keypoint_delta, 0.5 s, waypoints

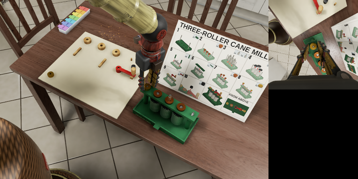R 61 736 546, -1 100 0, 83 0 56, 36. Camera 898, 1 82 57, 100 -1 0

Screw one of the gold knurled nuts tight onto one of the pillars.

R500500500553500475448500523
